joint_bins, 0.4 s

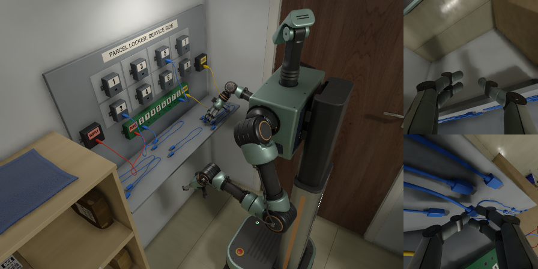R joints 13 20 92 58 -78 -123, 573 -213 862, 39 60 -70, -64 72 27, 2, tips 0 -10 144, 12 16 147, -12 2 142. L joints -34 9 132 11 -64 -117, 367 231 802, 56 -11 -82, 47 86 20, 26, tips 0 22 145, 12 -22 147, -12 -21 146. Torso joints 710. Base. Camera -227 922 1849, 47 -63 -62, -83 -56 -5

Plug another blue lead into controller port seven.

128 136 135 139 101 97 0 128 129 128 128 128 128 128 128 128 128 128 128 128 128 128 54 128 128 128 128 128 128 128 128 128 128 128 128 128
